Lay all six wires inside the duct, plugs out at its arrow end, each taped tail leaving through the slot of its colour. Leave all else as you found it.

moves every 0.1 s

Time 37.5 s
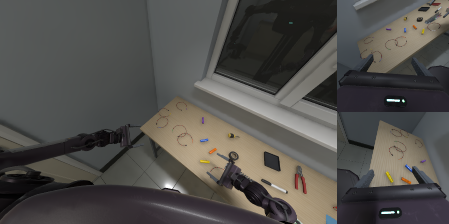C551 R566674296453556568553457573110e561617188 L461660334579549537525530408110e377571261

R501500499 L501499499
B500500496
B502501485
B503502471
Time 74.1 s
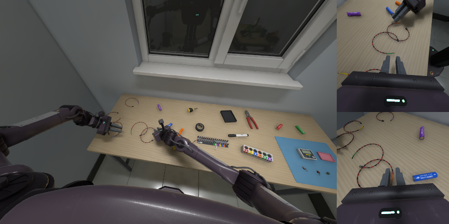C551 R480673351455564562581500558015e573617259 L425662343573568508510500401016e381569273

R498512503
R500507500
R500502499501500500496
R501500499500500500497
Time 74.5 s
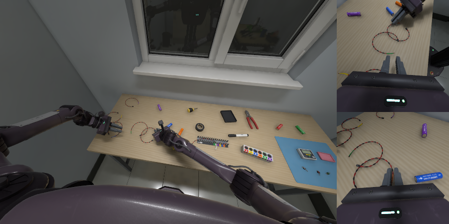C551 R480676351455564562581500559005e571617260 L425662343573568508510500401016e381569273

R501500499500500500497
hold
hold
hold
R499498498500500500497
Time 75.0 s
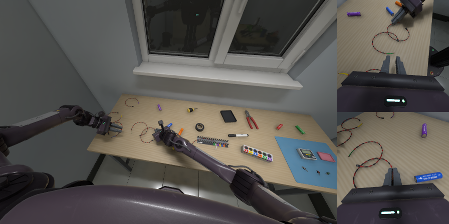C551 R480676351455564562581500559003e571617260 L425662343573568508510500401016e381569273

R496497498
R492494497
R490492497
R487488496
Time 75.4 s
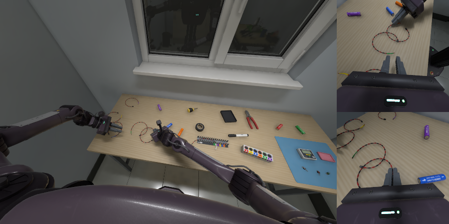C551 R476674351455564562581500559002e570617261 L425662343573568508510500401016e381569273

R485483495500500500505
R484477495500499500500
R485472495500498499500e492499504
R487465495499497499500
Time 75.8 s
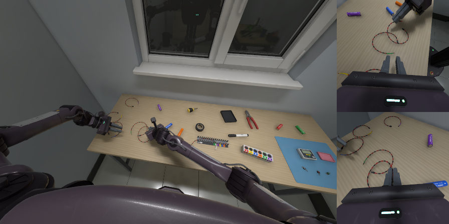C551 R469665349455565561580499560002e567616262 L425662343573568508510500401016e381569273

R489459495499496500500
R491455492499495499505
R493455488498494499500e494499503
R495459481498494499500e493502497
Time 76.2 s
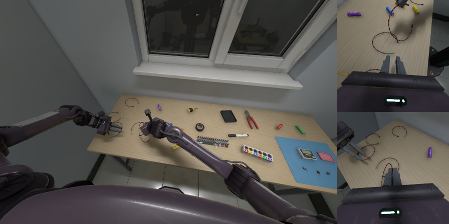C551 R465648346452566557576500565003e567615264 L425662343573568508510500401016e381569273

R496465473498493498500e493504494
R496473465499493498500e494506491
R496481459499493499500e495509486
R496490454498493499500e497509483
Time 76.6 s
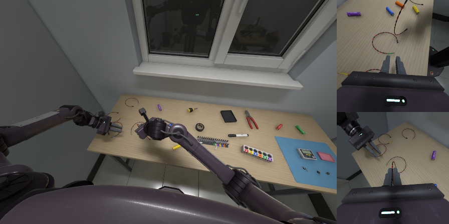C551 R463634331447569550568499573003e565618259 L425662343573568508510500401016e381569273

R496497452498493498500e499508482
R498504457498493498500
R500509466498493499500
R503515479498493499500
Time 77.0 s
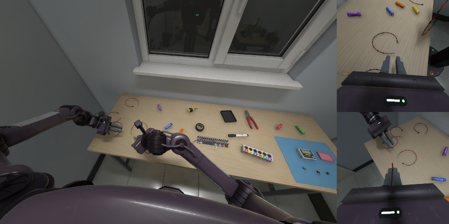C551 R462635313444571542560500580003e567621252 L425662343573568508510500401016e381569273

R507520493499493498500 L502499499
R511523509499493498500e505499502 L507500498
R515526521499494499500e503498506 L513501497
R518529528499495499500e505495510 L521503496500501500500
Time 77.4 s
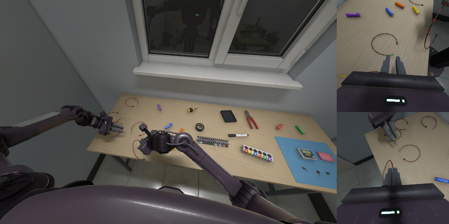C551 R466645316442573535552500586003e570621252 L428662343573568508510500401016e381569273

R520530531499496499500e505493513 L529504495
R519531532e504494512 L539506494500501500500
R517533529500499500500e503495510 L544507493500502500500
R515534524e501496509 L543506493500502500500
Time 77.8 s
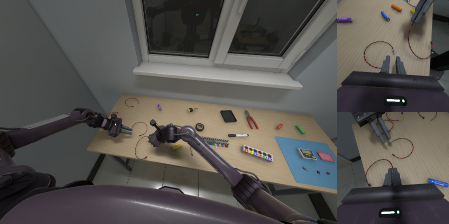C551 R474660330441574532548501588003e572618257 L444665341573568506508500400016e383572274

R513533520e498497507 L539505494
R510529515 L532505494500501500500
R507523510 L523503495
R504516505 L514502496500501500500
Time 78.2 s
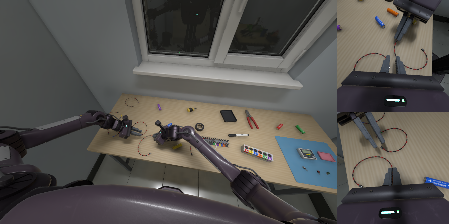C551 R478673338441574532548501588003e571617259 L458668339573568504506500400016e385576276

R503509502e500497506 L507500498
R502504500e501497505
R502501500 L502499499
hold
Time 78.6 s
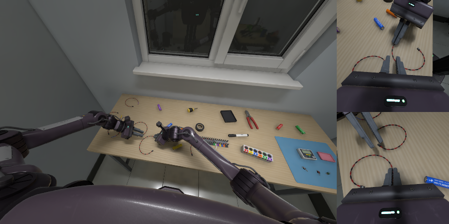C551 R479676339441574532548500588003e572617260 L460668339573568504506500400016e385576276

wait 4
R500499499
hold
hold
hold
L507501499
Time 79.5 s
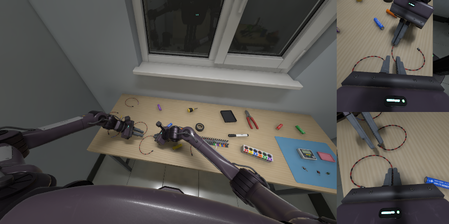C551 R478676339441574532548500588003e572617260 L460668339573568504506500400016e385577276

L514504500501500501500
L522508502
L526510503
L522511502
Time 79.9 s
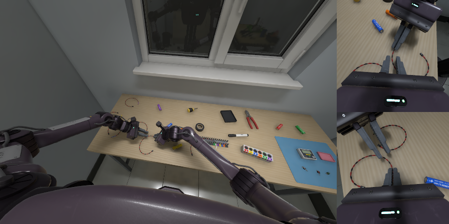C551 R478676339441574532548500588003e572617260 L468672340573568504506500400016e389581280

L514511500500500500495
R500499498 L507509499
L503505499
L501502499500500501497
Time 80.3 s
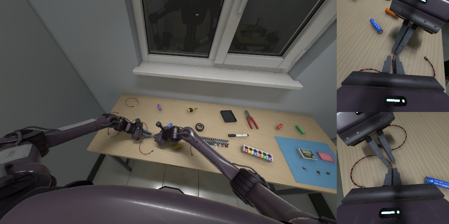C551 R478676339441574532548500588003e571617260 L472676340573568504505500400011e392584281

R501499499
hold
hold
hold
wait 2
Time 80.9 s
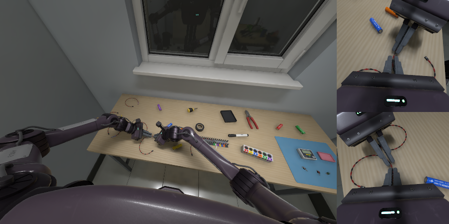C551 R478676339441574532548500588003e572617260 L472676340573569504505500400006e392584282

R507496498501499500500 L500499499500501500500
R515493497501497500500 L500499499500502500500
R526489495500495500500 L501499499501504500500
R536485493499493500500 L502499498501506500500
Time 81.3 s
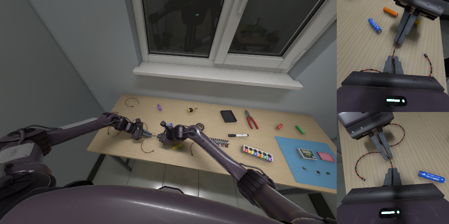C551 R487672337440574529543499590003e577616260 L472676340573569501501501400006e393584283

R542483493499493500500 L501499498500507500500
R544483493500492500500 L500499499500507500500
R545486492500491500500e526489496 L500500498500507500500
R545488492500491500500 L500499499500506500500
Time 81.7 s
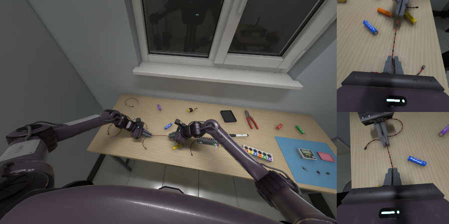C551 R506666334437574521531499595003e590612257 L472676340573568493490501401006e396584286

R545490492500492500500 L500499499500505500500
R544492493499492500500 L500499498500504501500
R538494493499492500500 L500499499500503501500
R532497494500493500500
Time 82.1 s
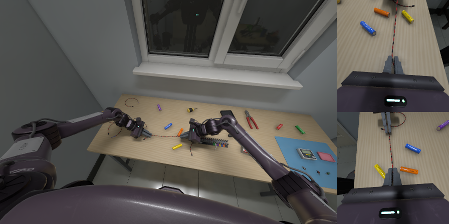C551 R523663332435575513520500598003e600606256 L471676340572569489485500401006e397583289

R522499496500494500500
R512499497500496500500
R505499498
hold
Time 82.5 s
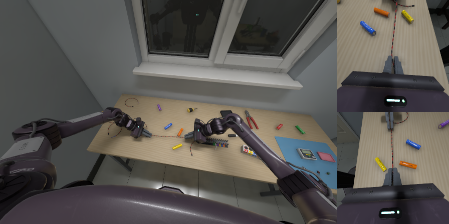C551 R528663331434574510515500599003e603603256 L471676340572569489484500401006e398583289

hold
L501499499500500500497
hold
hold
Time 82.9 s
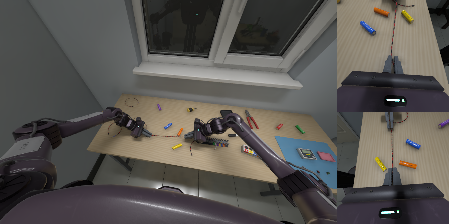C551 R528663331434574510515500599003e603603256 L472676340572569489485500401006e398584289

L500499498500500500505
hold
L501499499500500500505
hold
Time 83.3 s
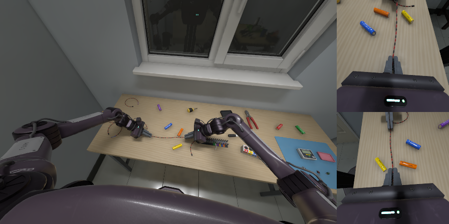C551 R528663331434574510515500599003e603603256 L472676340572569489485500401003e398584289

L501499499500500500505
hold
hold
hold
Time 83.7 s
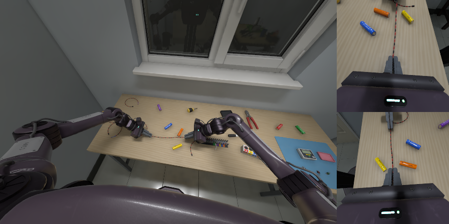C551 R528663331434574510515500599003e603603256 L472676340572569489485500401003e398584289

hold
hold
hold
L500499499
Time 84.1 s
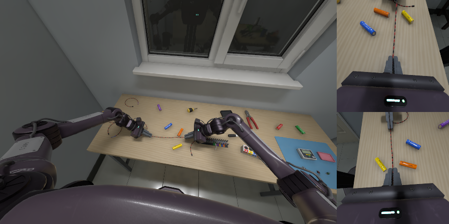C551 R528663331434574510515500599003e603603256 L472676340572569489485500401003e398584289

hold
L499499499
hold
hold
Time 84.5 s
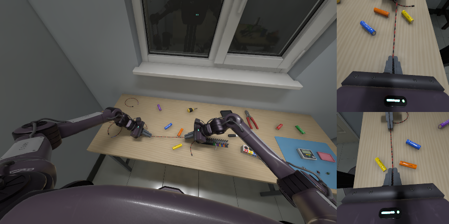C551 R528663331434574510515500599003e603603256 L471676340572569489485500401003e398583289

hold
hold
R505499498500502501500 L504495500
R509499498500506502500 L509490502501499501500
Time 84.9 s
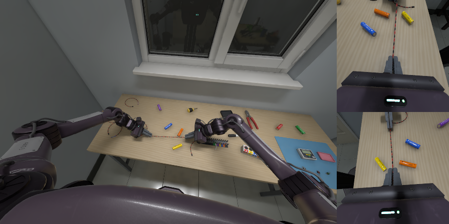C551 R530663331434574512518500598003e604603255 L473675340572569489485500401003e398583289

R515499497501510503500 L516482505501499502500
R521499496502514503500e511505471 L523476506500499502500
R525499496502517503500 L529472507500499503500
R525500496502518504500 L532471507501499503500
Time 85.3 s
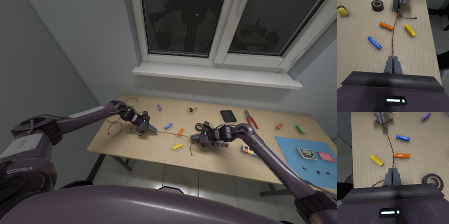C551 R539662330435570528539499592003e609604243 L483664344569571491487500401003e398581291

R525499497503517504500 L532470507501499503500
R526499497503517504500 L533470508500498502500
R526499497502518504500 L533470507500498502500
R525500496502518504500 L533470507501498503500
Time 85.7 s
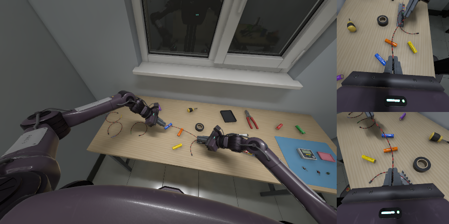C551 R550662329441565547563500578003e614602228 L498651348567574493489500401003e403579297

R525499496503518503500 L535471506501499503500
R525499496504518503500 L538473504500499503500
R525500496504517503500e498497472 L538475503500498503500
R525500496504518502500 L539476502501498502500
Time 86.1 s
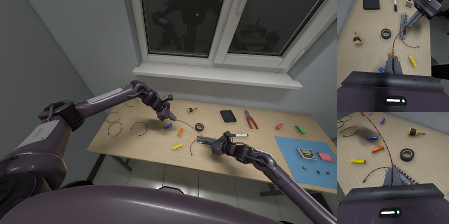C551 R561662328453560565581500558003e615600214 L514640350563577495492500400003e412577304

R524499496504518502500 L540479501501498502500
R525499495504518502500 L539481501500498503500
R525499496504518502500 L538484501500499503500
R525500496504518501500 L538487500501499502500
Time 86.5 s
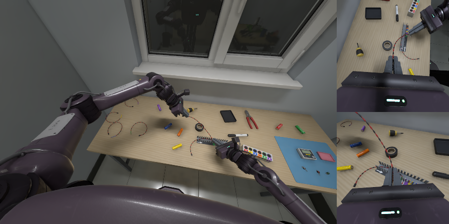C551 R573662326472554579594500534003e613598203 L532633351560580496494500400003e427574311

R524500496504517501500 L537490500501498502500
R523500495505517501500 L536491500500498503500
R524502495505518500500e480513484 L536495500500498503500
R524506496504518500500 L535500500501498502500
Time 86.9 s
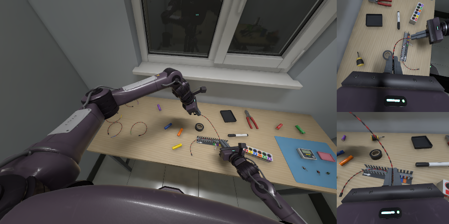C551 R584663325493549587600500508003e606601196 L549630351557582498496500400003e443571315

R523510496504517500500 L533504501501499502500
R520511496504516500500 L529507501500499502500
R515509497503512500500 L522507500500499502500
R509505498502507500500 L513505499501499501500
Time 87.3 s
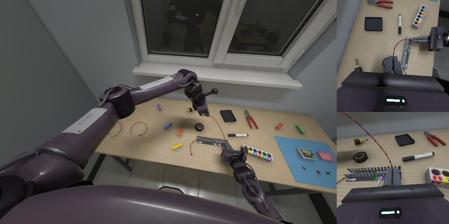C551 R592668324511544589599501487003e598607193 L561633352554584499498500400003e458569315

R503502498501504499500 L505501499
hold
R499499500500500500500
hold
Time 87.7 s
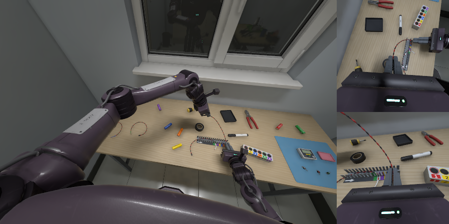C551 R593668324514544589599500485003e596608193 L562633352554584500498501400003e460569315

hold
R499499499
hold
R497499499 L498499499
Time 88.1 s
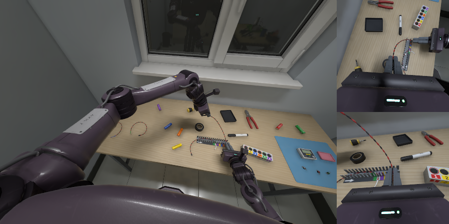C551 R593668323514544589599500485003e596608193 L562633352554584500498501400003e460569314

L497499499
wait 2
R499499499
hold
R499500499 L499500499
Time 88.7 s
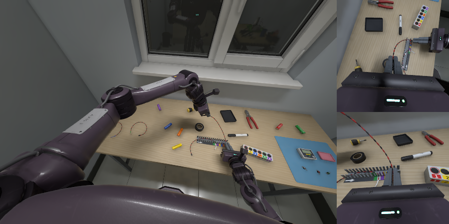C551 R592668323513544589599500485003e596608193 L561633352554584500498501400003e460569315

R499501499 L499501499
R499503499 L498502499
R499506499 L498503499
R499508499 L497505498
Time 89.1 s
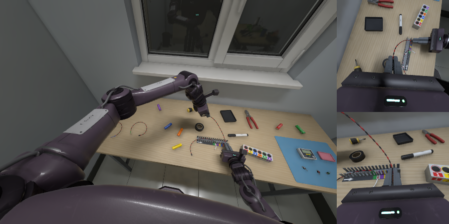C551 R592671323514544589599500485003e596608193 L561635352554584500498501400003e460570314

R498509499 L496506496
R498507499 L489509493500500499500
R499504499 L479513488500500498500
L472517483500501497500
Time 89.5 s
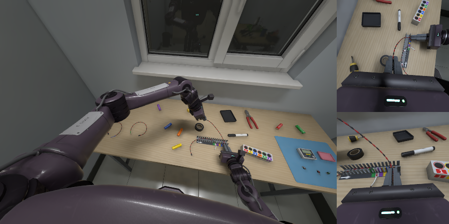C551 R592674323513544589599500485003e594609194 L555640348556583500498501400003e453574314

L469521479499502496500
L469524478499502496500
L471527479500501496500
R500500499498500500500 L475530482500501496500
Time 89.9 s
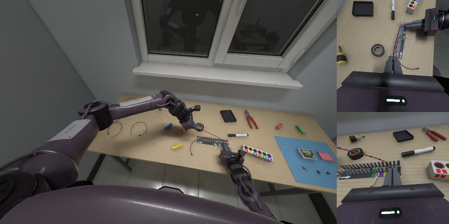C551 R593674323514544589599500485003e595609194 L543652339560580498496501400003e436582310

R499499499496500500500 L479532488500501496500
R499499499493500501500 L484532495500501496500
R499500500491500502500 L488532499500502497500
R499500499492500501500 L490531499500501497500
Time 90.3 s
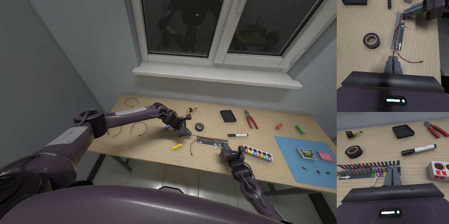C551 R593674324513553584599500485003e597609195 L537666337565576496494500400003e429589306

R499500498493500501500 L491528497500500497500
R499499498495500501500 L492522496
R498499498497500500500 L493514495500500500500
R498500498498500500500 L494508496
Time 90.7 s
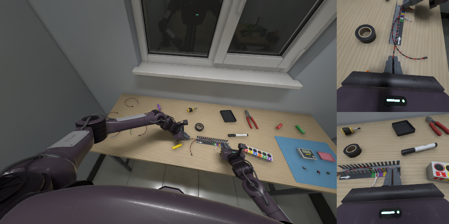C551 R592673324512558580599500485003e599608196 L535675335567574495493500400003e429593303

hold
hold
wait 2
L497499501500500501513
R499500497500500500510 L498498500
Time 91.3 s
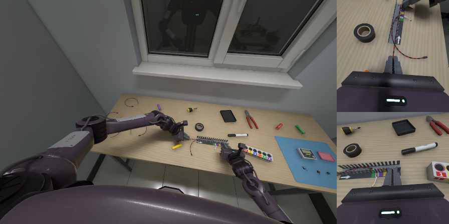C551 R592674324512559580599500485003e599608196 L535675335567574495493500400003e429594303

R499499498500500500508 L498498500
hold
R499498499
hold
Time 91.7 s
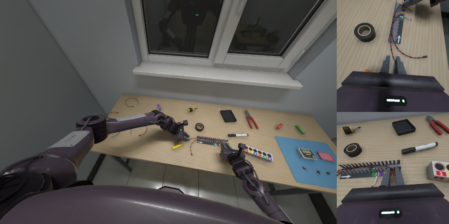C551 R593673324512559580599500485011e599608196 L536675335567574495493500400016e430593303

hold
hold
hold
hold
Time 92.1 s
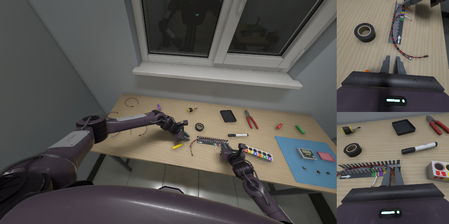C551 R593673323512559580599500485011e599608196 L536675335566575495493500400016e429593303

R498493498 L496493500
R496487496500499500500e501496495 L492487500500499500500
R490481494499496500500 L485480500500496500500
R482478495499492500500 L478475500500493499500
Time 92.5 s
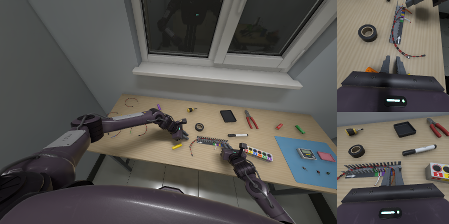C551 R590669322510559580599500488011e600605194 L532670335566575497496500400016e424592302

R473479500499488500500 L468476502501489499500
R467481504498485499505 L461480504501486499500
R462486506497483499500 L457487504500484498500
R459492507497482500500e506504518 L455492504500482498500
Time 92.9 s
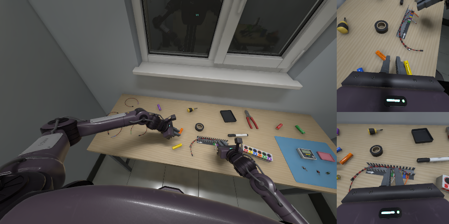C551 R577661324493562578600499509011e607602197 L516661337567573512516501401016e406588295

R458497508497482500500 L454496504501482499500
R457499508497482499500 L453499504501482499500
R458500508497482499500 L453500505501482498500
R459501508497482499500 L453499505501482498500
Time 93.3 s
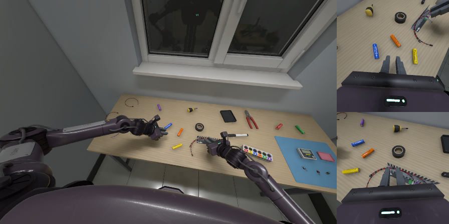C551 R558661328473565571593499536016e607606208 L496660339562572531543501410016e391583282

R458500508498482499500e493514531 L452499504501482499500
R458500508498482499500e490514533 L452500504501482499500
R458500507497482499500e489513536 L453500504501482498500
R459500507497482499500e487511538 L454499504501482498500
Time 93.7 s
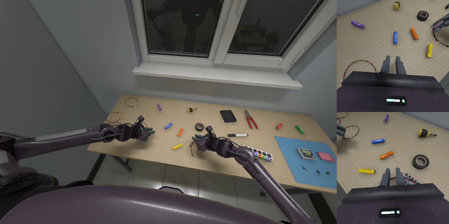C551 R540661331457569558580499560016e604612222 L474660341553570548567501426016e382575271

R459500508498482498500e485509540 L453499504501482499500
R459500508498482498500e483507541 L453499503501482499500
R459500507498482498500e480505543 L453500503501482500500
R459500507498482498500e479503543 L453500503502482500500
